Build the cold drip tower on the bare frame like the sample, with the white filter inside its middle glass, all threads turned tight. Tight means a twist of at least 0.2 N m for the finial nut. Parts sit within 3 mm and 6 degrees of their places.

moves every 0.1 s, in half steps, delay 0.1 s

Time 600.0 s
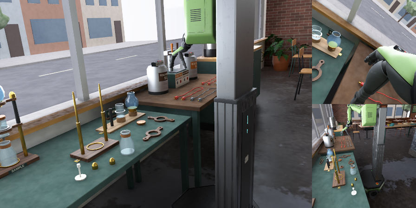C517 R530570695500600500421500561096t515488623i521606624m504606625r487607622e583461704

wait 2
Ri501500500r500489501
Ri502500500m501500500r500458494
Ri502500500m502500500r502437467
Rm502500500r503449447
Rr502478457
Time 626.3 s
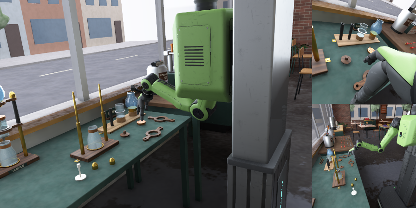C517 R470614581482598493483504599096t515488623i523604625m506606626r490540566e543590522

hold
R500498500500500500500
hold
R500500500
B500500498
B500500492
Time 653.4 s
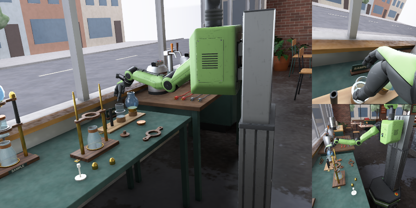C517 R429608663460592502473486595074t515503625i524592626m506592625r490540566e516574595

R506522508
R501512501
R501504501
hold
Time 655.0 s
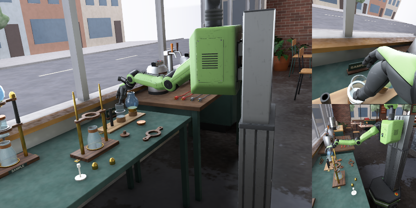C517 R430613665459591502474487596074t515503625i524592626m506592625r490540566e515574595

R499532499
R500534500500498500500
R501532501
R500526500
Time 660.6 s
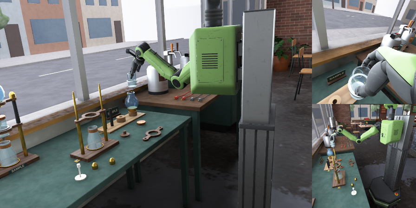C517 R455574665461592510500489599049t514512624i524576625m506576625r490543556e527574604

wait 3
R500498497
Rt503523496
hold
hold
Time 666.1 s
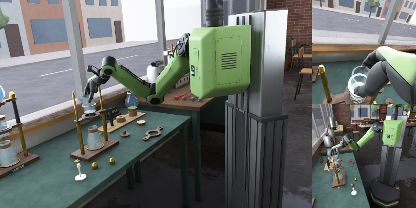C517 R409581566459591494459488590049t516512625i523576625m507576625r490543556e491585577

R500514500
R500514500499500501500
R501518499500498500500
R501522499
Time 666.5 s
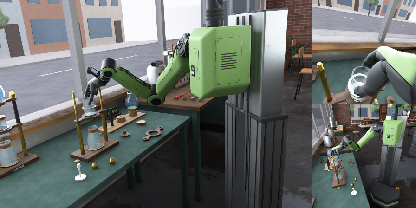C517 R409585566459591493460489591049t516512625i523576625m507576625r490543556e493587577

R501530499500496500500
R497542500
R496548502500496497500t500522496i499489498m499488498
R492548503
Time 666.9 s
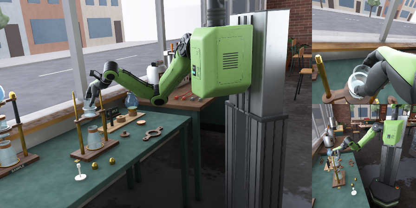C517 R410587566457590492458488590049t517514624i523577625m507577624r490543556e495588578

R492534503
hold
hold
hold
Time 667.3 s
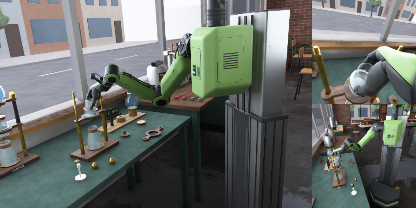C517 R410590566458590491457488590048t518514624i524576625m506577624r490544556e497589578

R492514503
R493504502498502496500
R496490502500504497500
R499478501500504497500
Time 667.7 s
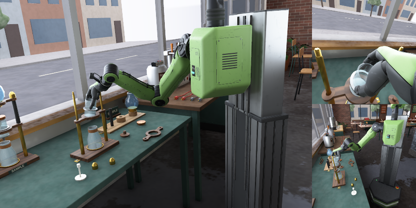C517 R409590566459591492458489590048t516514624i523575625m506578625r490544556e496588578

R501472501500504500500
R504476498
R504484501500502500500
hold
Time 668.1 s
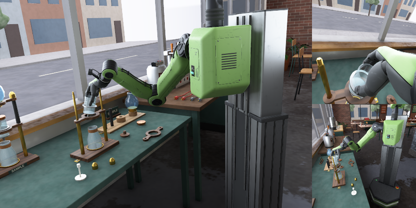C517 R410585566459591493460489591048t516514624i523575625m506577625r490544556e493587577

hold
R500500497
hold
R499498499501498496500
R496500499502496491500t502522497
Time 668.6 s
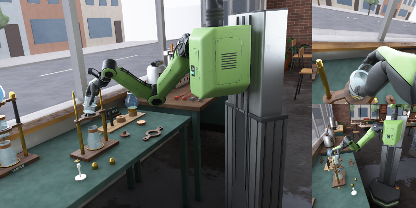C517 R410585566459591493460490591048t516514624i523575625m506577625r490544556e493587577

R496500499504496490500
R496500499504494490500
R494500497504494487500
R494498497504492487500
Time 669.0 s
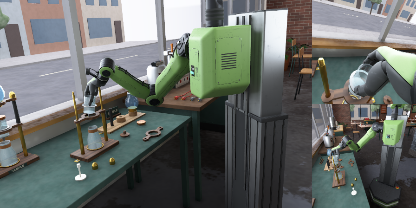C517 R409585566467594494456491589048t517513624i523575625m506577625r490544556e489586574

R494498497505492488500
R496500499505492488500
R497500497505492488500
R496500496504490490500
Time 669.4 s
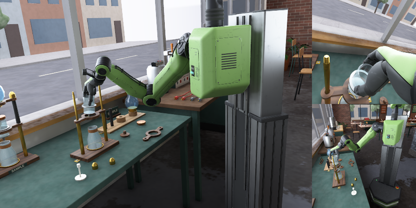C517 R408586566476597495451492587048t517513624i523575625m506577625r490544556e486585572

R496500496502492491500
R499500499503494494500
hold
R500498500
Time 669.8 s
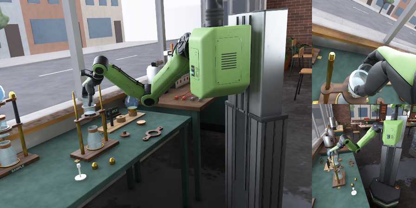C517 R407586565482598496445494583048t518513624i523575625m506577625r490544556e484585570

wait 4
R501498501
hold
hold
hold
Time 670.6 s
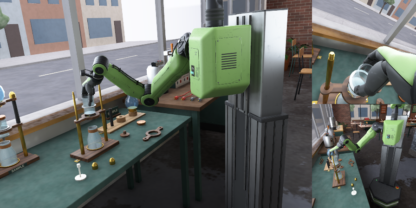C517 R407586566482598496445493583048t518513624i523575625m506577625r490544556e484585570

R500502500500500497500
hold
R501504499500500497500
R503506500500498497500
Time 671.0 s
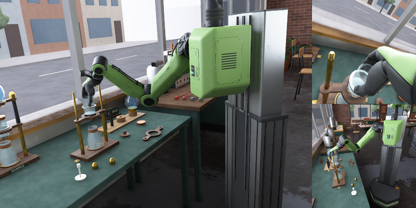C517 R407587566484599496445494583048t518513624i523575625m506577625r490544556e484585570

R503508500
R500508500
R500508500500500500500
R501508499
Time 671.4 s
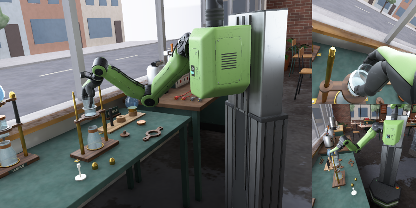C517 R407589566485599496444495583048t518513624i523575625m506577625r490544556e485585570

R501506499
hold
hold
hold
R501508499
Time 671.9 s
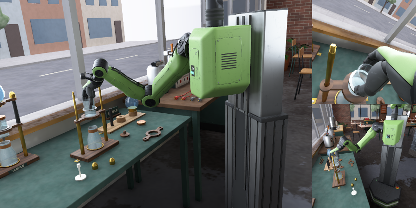C517 R408590566485599496444495583048t518513624i523575625m506577625r490544556e485586570

R501518499500498500500
R501524499
R500526500500498500500
R500524500500498500500
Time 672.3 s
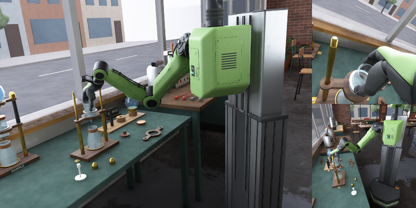C517 R408594566485599496443495582048t518513624i523575625m506577625r490544556e488588570

R501516499
R501508499
hold
hold
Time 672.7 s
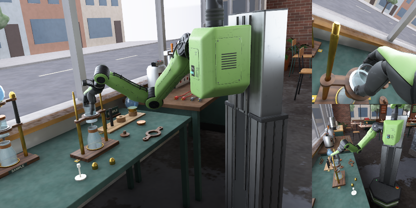C517 R408597566485599496443495582048t518513624i523575625m506577625r490544556e489589570

Rt500511499i500496500m500493499
Rt499500500i500499500m500499500
Rt500499500i500501500m500501500
Rt500498500i500503500m500503500
Rt500497500i500504500m500504500
Rt499493500i500509500m500508500r500499502
Rt499495500i500509500m500507500r500499505
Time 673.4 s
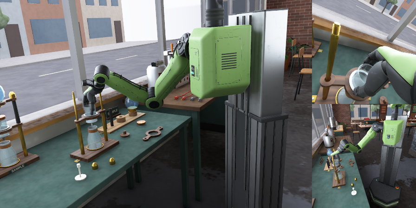C517 R408597565485599496443495582056t517510625i524579625m506581625r490544556e489589570

Rt498497500r500499505
Rt499500500r500499505
Rt499501500r500499504
R500494500r500498504
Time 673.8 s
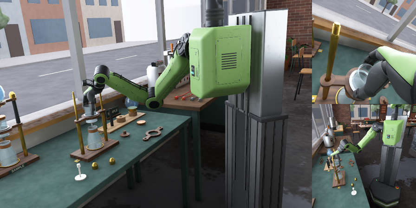C517 R408597565485599496443495582067t516505625i524587625m506587625r490542562e489589570

R500480500
R500464500500502500500
R500450500500504500500r500500501
R506448487500496503500t499508500i500491500m500492500
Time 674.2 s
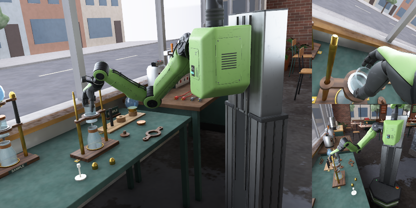C517 R408592565485599496444495582066t516506625i524587625m506587625r490540566e487587570

R515458465505484507500t499512500i500487500m500488500
R523476448505474510500t500511500i500488500m500488500
R527490438505468510500t500510500i500490500m500489500
R525502434505466507500t500508500i500495500m500495500
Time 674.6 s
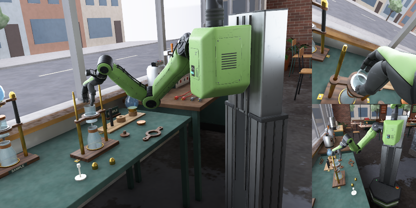C517 R412584556479598496431488571040t515519625i524573625m506573626r490540566e487589568

R522512434503466506500t500503500i500496500m500496500
R518520433503466503500i500499500m500499500
R514526431504464501500t500504499i500497500m500496499r500500499
R508532432504464501500t500502500i500499500m500499500r501500500
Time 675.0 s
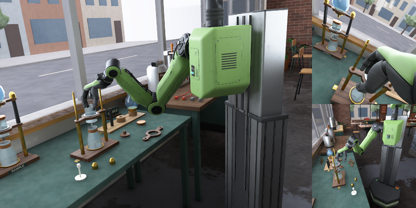C517 R416588541478597494415484550032t515523624i524569625m506569625r490540566e493596561

R502536432503464500500r501500500
R497542432504466498500i500501500r500500501
R491546432506466497500m500501500r499500500
R487550431507464498500
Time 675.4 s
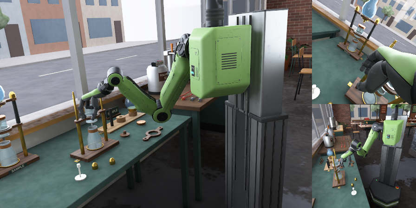C517 R415595529480598492406483529030t515524625i524569625m506569625r490540566e497601553

R485554430507464498500
R484558429507466498500
R482560427507466498500
R482562430508468500500
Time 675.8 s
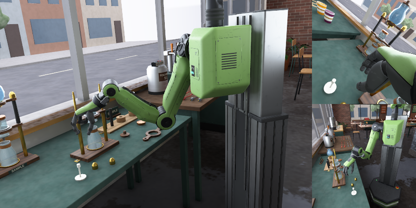C517 R412608514484599493401484502030t515524625i524569625m506569625r490540566e500605540

R483562436508470500500
R486558450507476501500
R491552465504484501500
R496544480501492501500
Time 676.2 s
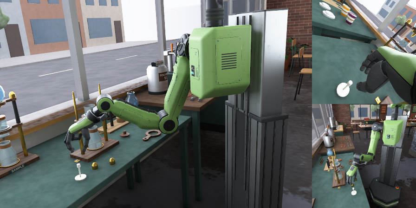C517 R408621501485599497403485481030t515524625i524569625m506569625r490540566e502606529

R500532492
R503520497
R501508499500500500500
hold
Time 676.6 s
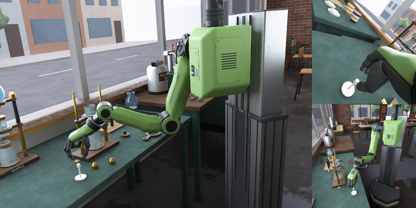C517 R408627500485599496404485478030t515524625i524569625m506569625r490540566e505607527

hold
R500500500
R499504501
R497512500
R497522500
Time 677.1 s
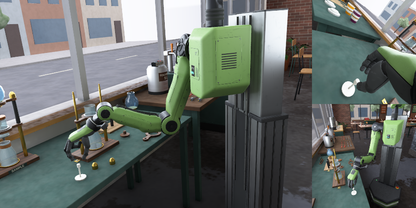C517 R408628500485599497404485478030t515524625i524569625m506569625r490540566e505607527

R497528500
R499526501
R500520500
R500514500
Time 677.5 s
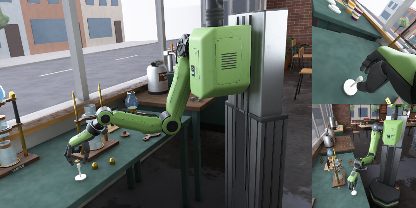C517 R407633500485599497404485479030t515524625i524569625m506569625r490540566e506607528

hold
hold
Rt500505500i500496500m500496500
Rt500506500i500495500m500495500
Rt500506500i500495500m500495500
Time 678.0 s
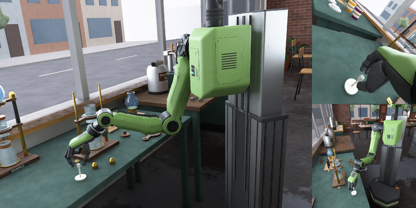C517 R407634500485599497404485479026t515526625i524567625m506567625r490540566e506607528

Rt500505500i500495500m500495500
Rt500505500i500495500m500495500
Rt500505500i500495500m500495500
Rt500505500i500495500m500495500
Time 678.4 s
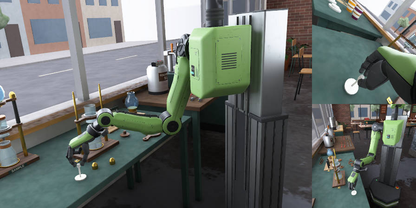C517 R407634500485599497404485479013t515533625i524561625m506561626r490540566e506607528

Rt500505500i500495500m500495500
Rt500501500i500494500m500494500
Rt500504499i500499499m500498499
Rt501509497i499498499m500498498r500500499
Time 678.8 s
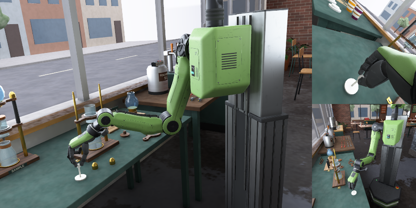C517 R407634500485599497404485479007t515534625i524556626m506556626r490540566e506607528

Rt501514495i499497498m500497497r500500497
Ri499495498m499495497
Ri499493497m499494497r500500497
Rr500500497
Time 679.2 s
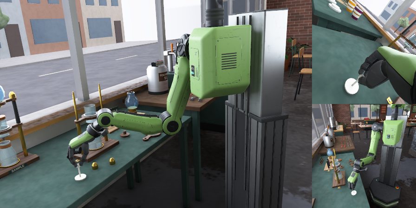C517 R407634500485599497404485479005t515538624i524557625m506557625r490540563e506607528

Ri498494498
Rm500494498r500501497
R500498500
R500488500r500501497
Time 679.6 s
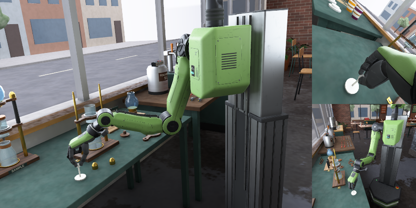C517 R407634500485599497404485479005t515537624i524557625m506557625r490541560e506607528

R503476500
R506466500
R511458502r500501498
R526452507
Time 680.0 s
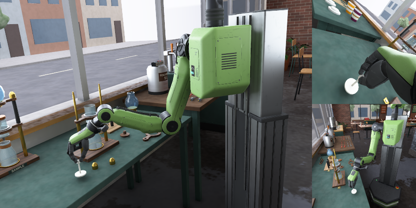C517 R408629500485599497404485479005t515537624i524557625m506557625r490542557e505607528

R540452512
R547454513
R547456513500500500500
R542464511
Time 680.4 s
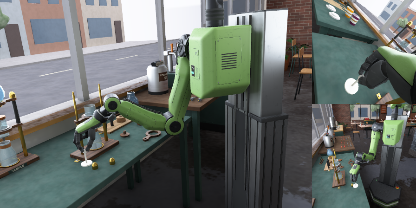C517 R418617503485599497404484479005t515537624i524557625m506557625r490543556e510609529

R533470508
R524478506
R517486505
R509494502
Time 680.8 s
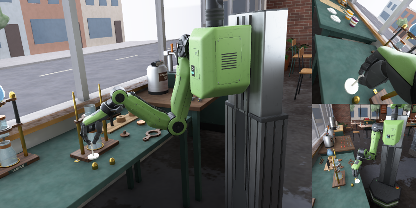C517 R424612504485599497404484479005t515537624i524557625m506557625r490543556e512609530

hold
hold
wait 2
B500500496
B500500486
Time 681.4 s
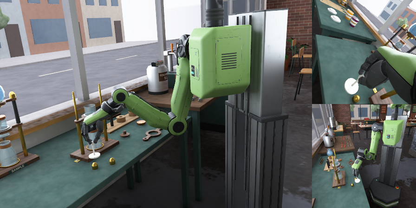C517 R424612504485599497403485479005t515537624i524557625m506557625r490543556e512609530

B500500471
R500498503500502500500 B500500456
B500500443
R501500501 B500500435
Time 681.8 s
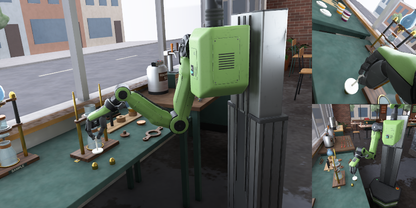C517 R426612518485599499402485489005t515537624i524557625m506557625r490543556e515609534

B500500430
B500500430
B500500433
Rt500511497r500501500 B500500438
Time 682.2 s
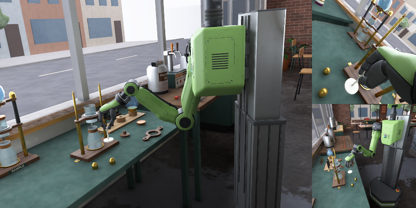C517 R434612546485599502402485510005t515537624i524557625m506557625r490543556e524609543

B500500447
B500500459
B500500474
R499500499 B500500489
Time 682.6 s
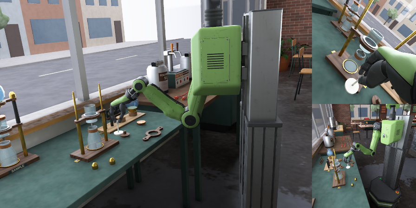C517 R443612565485599504404485525005t515537625i523557625m506557625r490543556e532609549

R497500497500500500500
R499498499
hold
hold
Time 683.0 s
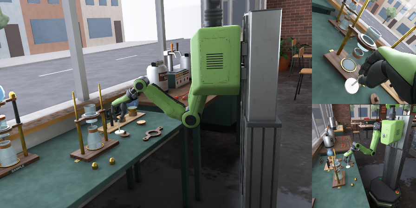C517 R443612566485599504405485526005t515537625i523557625m506557625r490543556e533609549

R500500500
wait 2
R497488500
R492472500
R487458499
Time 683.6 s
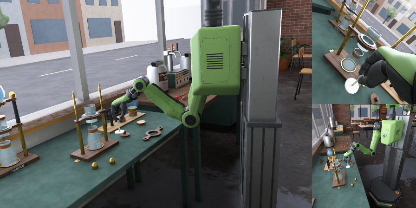C517 R443610566485599504405485526005t515537625i523557625m506557625r490543556e531609549

R483448498500498500500
R479434500
R475420501
R473410500501498499500
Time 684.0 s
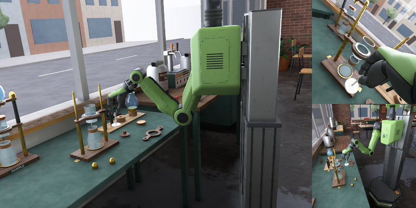C517 R439600566485599504404484525005t515537625i523557625m506557625r490543556e522606551

R472406499501496499500
R469406499
R462408501499498499500
R449418500499496499500
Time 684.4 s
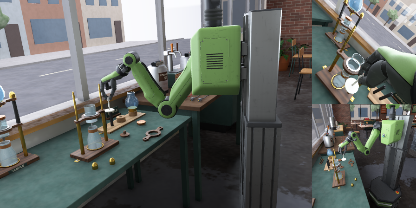C517 R433579566485599504404485523005t515537625i523557625m506557625r490543556e504595553

R435432500500494500500
R428460499
R425484500499496501500
R438508497500496503500
